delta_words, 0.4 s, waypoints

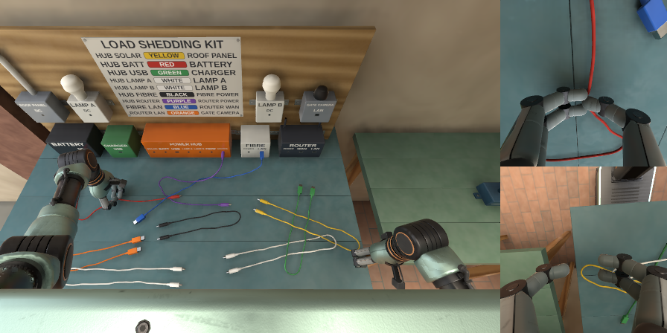R 344 740 136, 0 100 0, -100 0 1, 37, tips 0 -27 129, 12 26 130, -12 26 130. L -470 806 361, 0 100 0, -6 0 -100, 0, tips 0 7 130, 12 -3 130, -12 -3 131. Base. Head 0 58. Camera 817, 0 85 52, 100 0 0

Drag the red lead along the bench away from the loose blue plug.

R right 0 open 1t500500500i500501500m500500500 L left 52 away 2 tipaway 0t500482485i500516489m500516488 B500500500 E499499
